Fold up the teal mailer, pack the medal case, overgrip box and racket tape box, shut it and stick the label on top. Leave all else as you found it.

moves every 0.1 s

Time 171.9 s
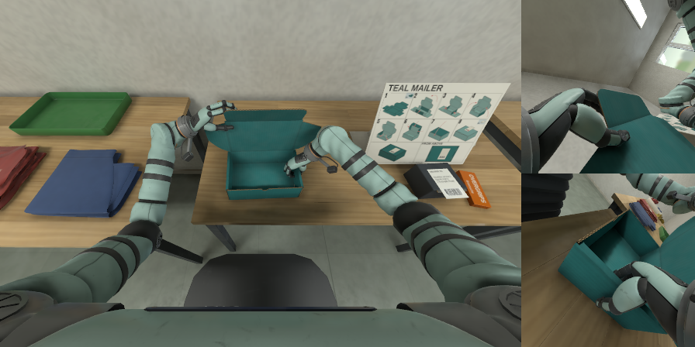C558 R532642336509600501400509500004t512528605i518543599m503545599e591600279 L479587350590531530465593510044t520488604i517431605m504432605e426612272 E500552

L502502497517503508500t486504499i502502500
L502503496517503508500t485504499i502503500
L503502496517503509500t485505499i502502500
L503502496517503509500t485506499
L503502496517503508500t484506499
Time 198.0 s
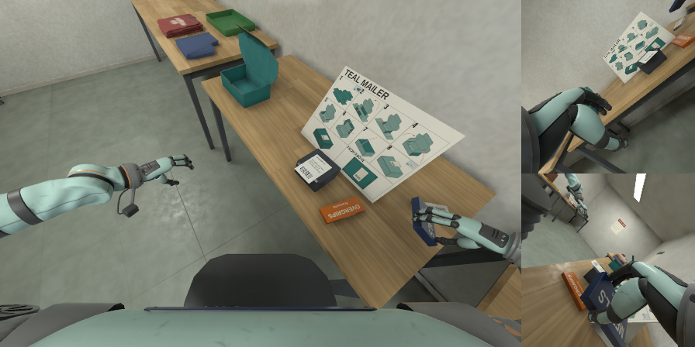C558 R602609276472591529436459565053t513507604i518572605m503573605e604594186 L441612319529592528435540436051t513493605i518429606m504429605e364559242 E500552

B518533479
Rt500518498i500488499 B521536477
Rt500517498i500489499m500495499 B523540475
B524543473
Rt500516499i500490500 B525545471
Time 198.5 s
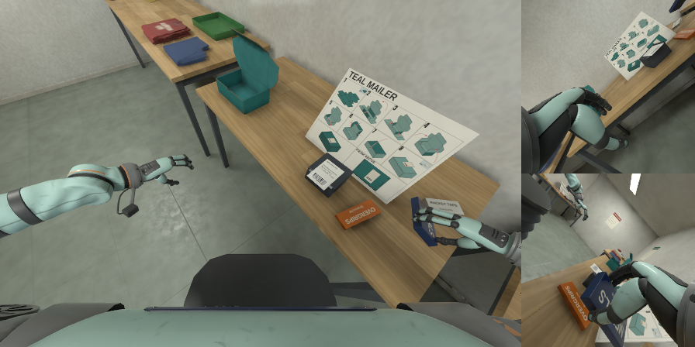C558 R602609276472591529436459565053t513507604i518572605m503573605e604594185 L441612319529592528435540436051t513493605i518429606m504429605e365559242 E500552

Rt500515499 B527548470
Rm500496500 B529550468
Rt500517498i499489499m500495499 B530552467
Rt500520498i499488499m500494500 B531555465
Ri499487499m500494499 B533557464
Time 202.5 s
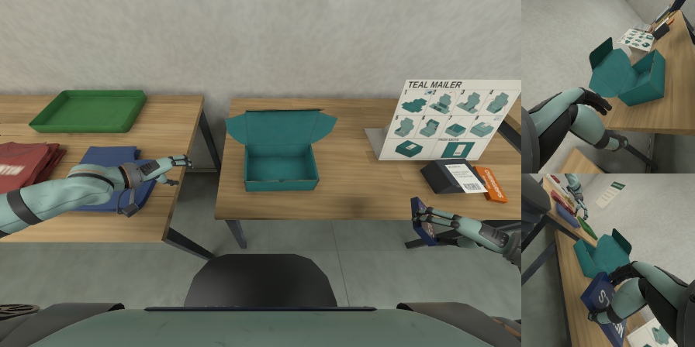C558 R602609276472591529436460565053t513508605i518572606m503573606e605593185 L441612319529592528435540436051t513493605i518429606m504429605e365558242 E500552

Rt500521497i499486499
hold
Rt500520497m500494499
hold
Rt501519497i500487499
hold
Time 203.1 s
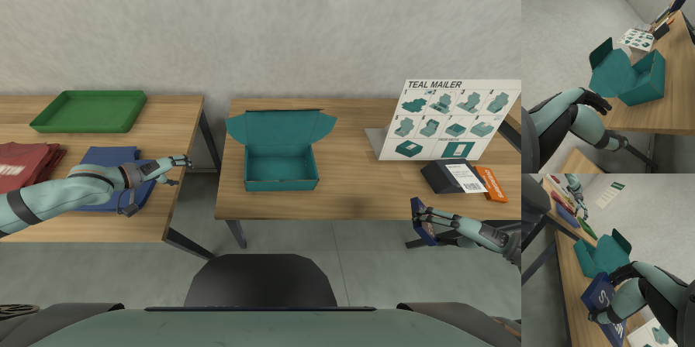C558 R602609276472591529436459565053t513507604i517572605m503573606e604593185 L441612319529592528435540436051t513493605i518429606m504429605e365558242 E500552

hold
R498499502t500518498i500488499
R484500515500502499500t500516498i500489499m501495499
R470500530499504498500t500515499i500490500
R464501537499505498500t500514499i500491500m500496500
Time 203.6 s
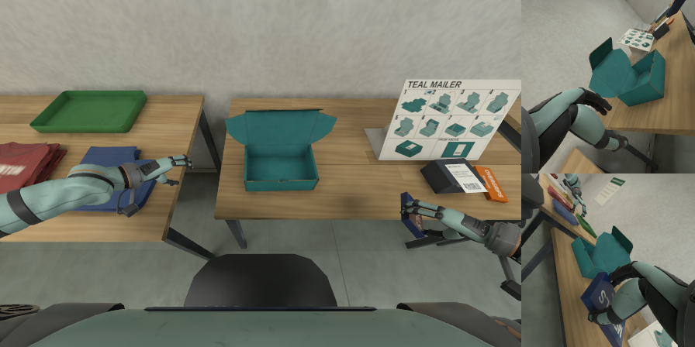C558 R595610283474592529437461567053t513507604i518572605m504573605e605597190 L441612319529592528435540436051t513493605i518429606m504429605e365558242 E500552

R463501538499505498500e503519531
R463500537499505498500t501516499e502519536
R463500537499505498500t501518498i499489499m500495499e501518540
R463500537500505498500t501519498i499488499m500494499e499518543
R464500537500505498500e495518546
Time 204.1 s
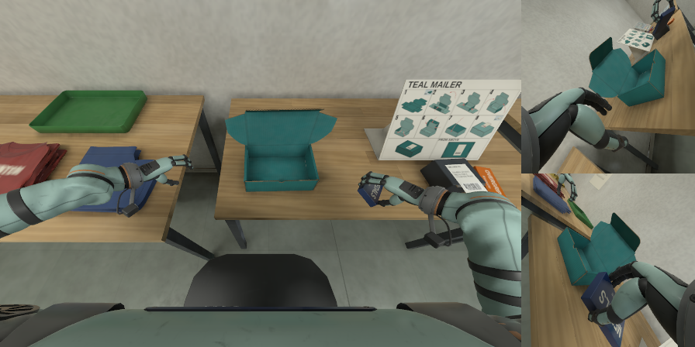C558 R575612304480594528443466574053t513507604i518572605m503573606e606606210 L441612319529592528435540436051t513493605i518429606m504429605e365558242 E500552

R463500537500505497500e491517549
R462500536500505497500e485517549
R460501533500506498500e477518547
R458501530500508498500e468518543
R455501525500510498500e459518537
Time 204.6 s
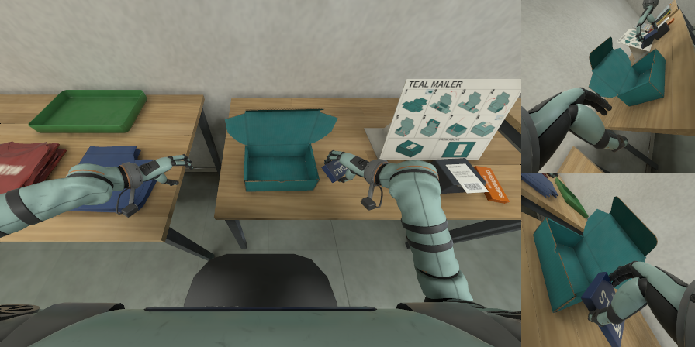C558 R555614324488595528450470581053t513507604i518572605m503573606e596616235 L441612318529592528435540436051t513493605i518429606m504429605e365558241 E500552

R452502521501511498500e452517531
R450502519501512498500e447515526
R450502518501513498500e447510524
R450502517501513498500e460501527
R451503517500513498500e474494533
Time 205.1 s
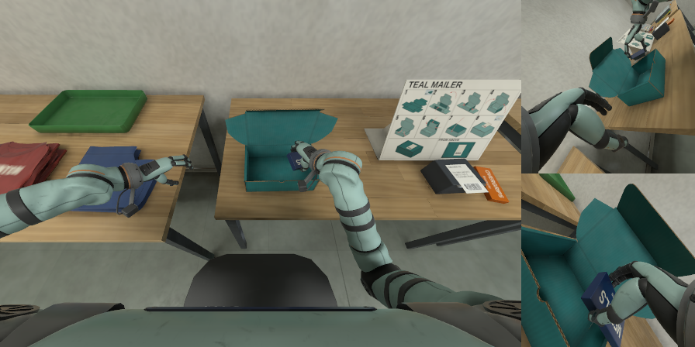C558 R528616335498595530469471590053t513507604i518572605m503573606e571622251 L441612318529592528435540436051t513493605i518429606m504429605e365558241 E500552

R457508517497513497500t501518498i500489499m500495499e479490537
R464514516494513496500e480487537
R477520513491512496500e484487531
R489524510488511497500e488487525
R497525508486510497500e491488523
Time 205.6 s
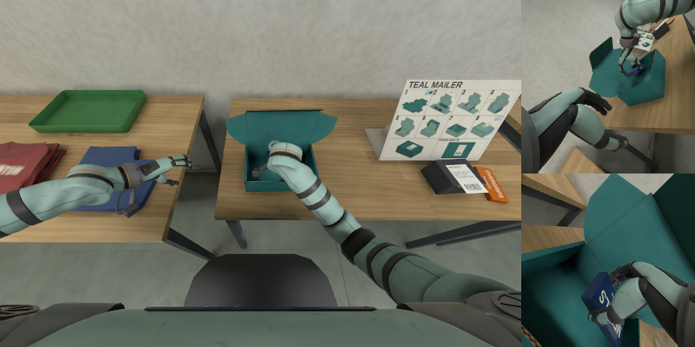C558 R512626343511598515490486599053t513507604i518572605m503573606e562616268 L441612318529592528435540436051t513493605i518429606m504429605e366558241 E500552

R500525507486509497500t501517499e495487522
R501526504492505498500e506488518
R501525501t501516499e517490513
R501522499t500517498e517492510
R501517498500500501500t500519498i500488500e509495505
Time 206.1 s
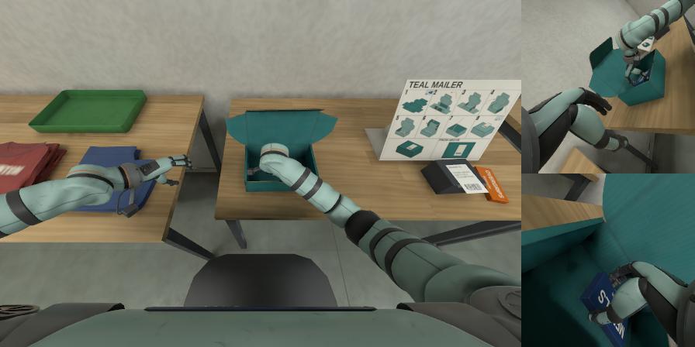C558 R512641345515599501498499600053t513507605i518572605m503573605e566610277 L441612318529592528435540436051t513493605i518429606m504429605e365558241 E500552

R501511499t501520497i500487499m500494499
R501507499
Rt501521497i499486499
R501500499i499487499
Rt501519498
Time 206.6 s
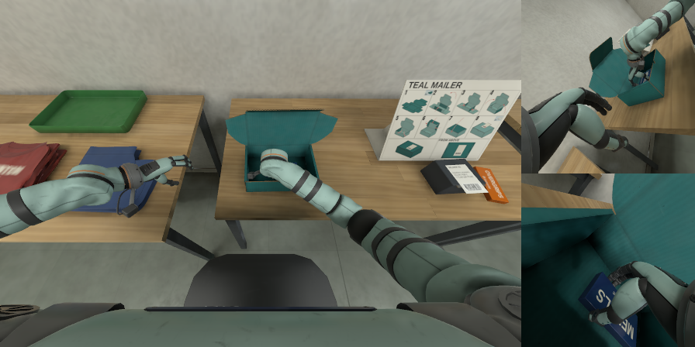C558 R512645345514599501498499600053t513507604i518572605m503573605e567610277 L441612318529592528435540436051t513493605i518429606m504429605e366558241 E500552

Rt501518498i500488499
Rm501495500
Rt501517498i500489499
R502498499
hold
hold
Rt501516499
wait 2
Rt501508500i499495500m500498500
Rt500501500i500501500m500501500
Rt500499500
Rt500499500i500502500m500502500
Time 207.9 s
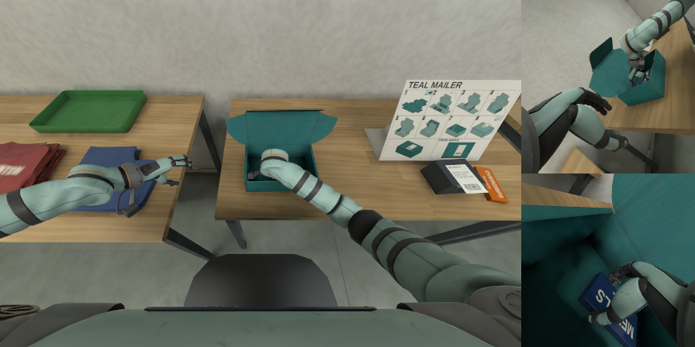C558 R512645345514599501498500600057t513505604i518574605m504574605e567610277 L441612318529591528435540436051t513493605i518429606m504429605e365558241 E500552

Rt500498500i500502500m500502500
Rt500498500i500503500m500503500
Rt500493500i500506500m500506500
Rt500494500i500505500m500504500
Rt500496500
hold
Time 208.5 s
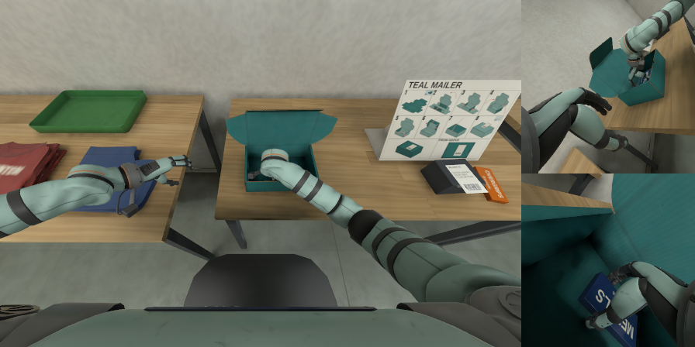C558 R512645345514599501498500600069t512498604i518580605m504580605e567610277 L441612318529592528435540436051t513493605i518429606m504429605e365558241 E500552

R501491499
R501479499
R501469498502500500500
R501464496505500500500
R501464494509500500500e502500500
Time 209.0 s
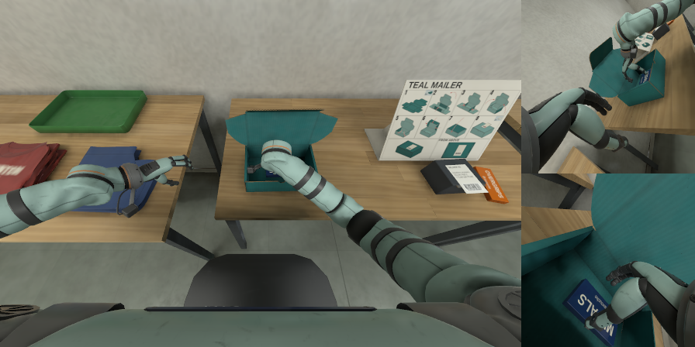C558 R513632344514599506498494600069t512498605i518580605m504580605e566610276 L441612318529591528435540436051t513493605i518429606m504429605e366558241 E500552

R501467492513500500500e506501499
R501470491514500500500e507502497
R501470491515500500500e506502497
R500477493512500500500e504501498
R501489496e502500499
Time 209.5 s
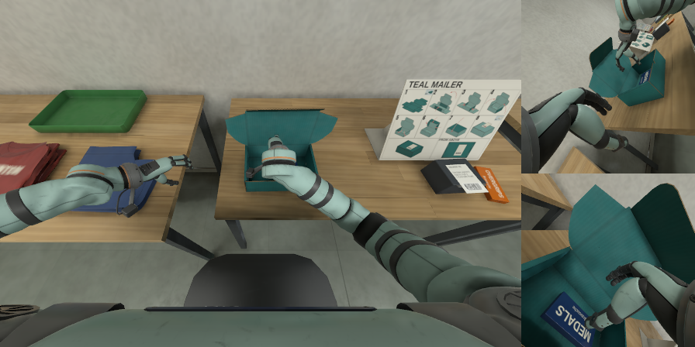C558 R512617341513595529498471596069t512498605i518580605m504580605e569611275 L441612318529591528435540436051t513493605i518429606m504429605e365558241 E500552

Re500499500
hold
hold
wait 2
B499495504
B497486511
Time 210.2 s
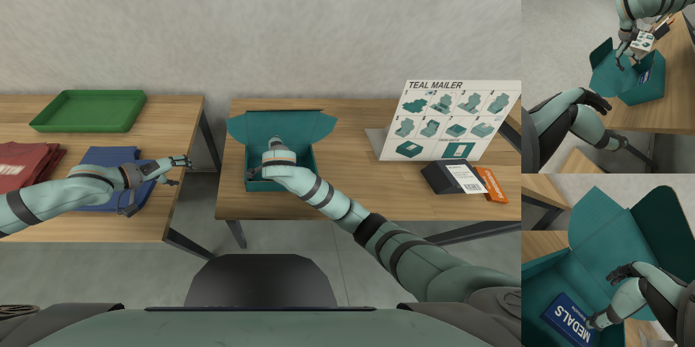C558 R513617341514595529498471596069t512498605i518580605m504580605e570611275 L441612318529591528435540436051t513493605i518429606m504429605e366558241 E500552

B494476519
R505498498 B492467527
B491458533
B489451539
B488445544
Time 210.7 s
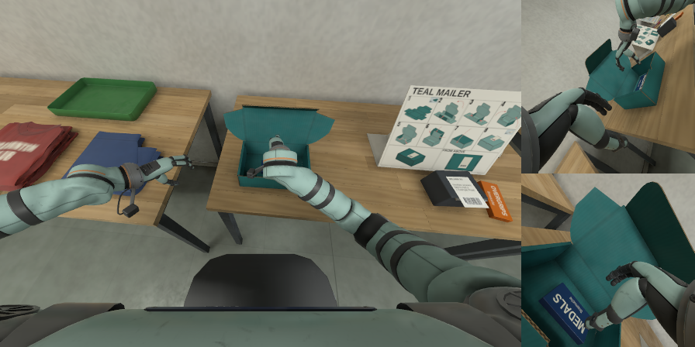C558 R513617341514595529498471596069t512498605i518580605m504580605e570611275 L442612318529591528435540436051t513493605i518429606m504429605e366559241 E500552

B488440548
B487436551
B487434552
B487435552
B487436552
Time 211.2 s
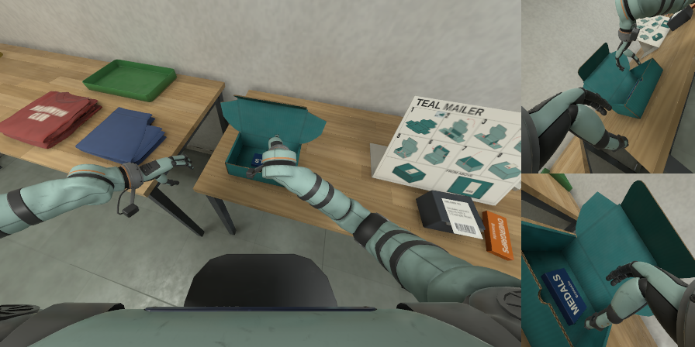C558 R513617341513595529498471596069t512498605i518580605m504580605e569611275 L441612319529591528435540436051t513493605i518429606m504429605e365559242 E500552

B487439549
B488443545
B489449541
B490456535
B492464528
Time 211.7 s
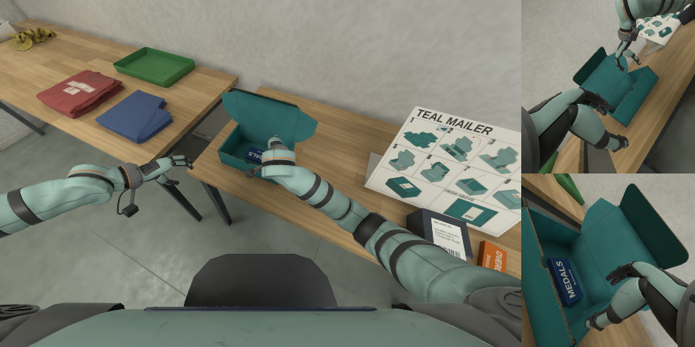C558 R512617342513595529498471596069t512498605i518580605m504580605e568611276 L441612319529592528435540436051t513493605i518429606m504429605e364558242 E500552

B494473521
B496483514
B498492506
hold
hold
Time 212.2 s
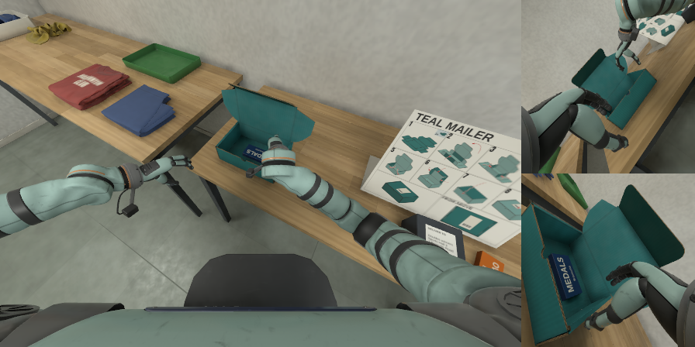C558 R512617341513595529498471596069t512498605i518580605m504580605e569611275 L441612319529592528435540436051t513493605i518429606m504429605e365558242 E500552

hold
hold
hold
R522499491497498500500t500495500i500505500m500505500
R541500484493495500500
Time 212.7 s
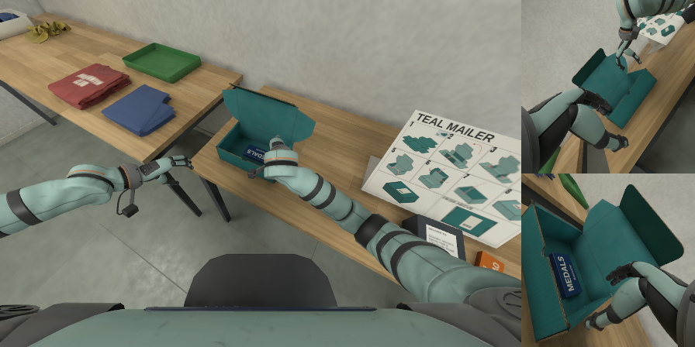C558 R516617340513595527496473596072t512497605i518582605m504581605e572611273 L441612318529591528435540436051t513493605i518429606m504429605e366558241 E500552

R549500481492494500500e544499481
R550500481492494499500e546495481
R549501481492494499500e545492479
R548501481492494499500e544489477
R548500481492495500500e544484475
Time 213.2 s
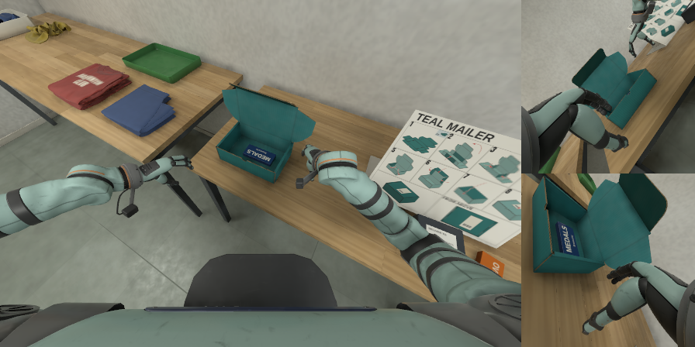C558 R542618329511598515485487598079t512493604i518585605m504585605e597608261 L441612318529591528435540436051t513493605i518429606m504429605e365558241 E500552

R549500481491495500500
R549501481491494499500
R549501481492494499500
R548500481492494499500
R548500481492494499500e529472467
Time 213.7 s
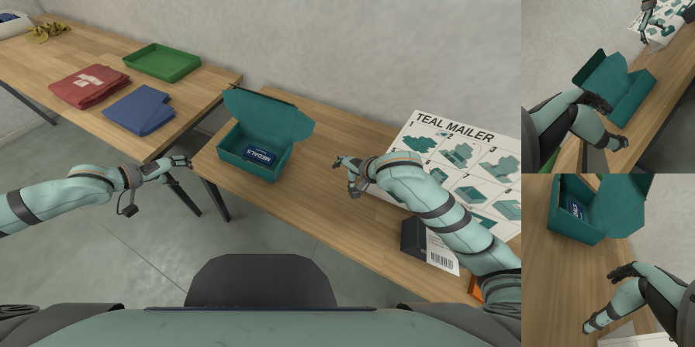C558 R568619319511599501473502596079t512493604i518585605m504585605e619595244 L441612319529591528435540436051t513493605i518429606m504429605e365558242 E500552

R547501480492495500500e523474465
R546501478493495500500e519474464
R545501476495494500500e514477461
R543501473497494500500e508482458
R542500470498495500500e502487456
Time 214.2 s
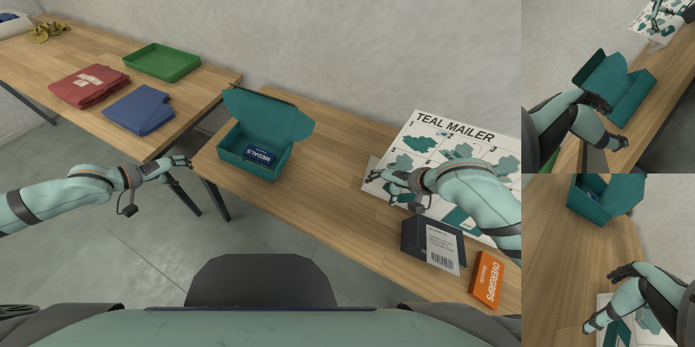C558 R593620306511599492463511592079t512493604i518585605m504585605e628582222 L441612318529591528435540436051t513493605i518429606m504429605e365558242 E500552

R541500468499495501500e497490456
R540501467500494501500e493494457
R540502467500494501500e490497462
R540502468500495501500e489498467
R540501468500495501500e490496472
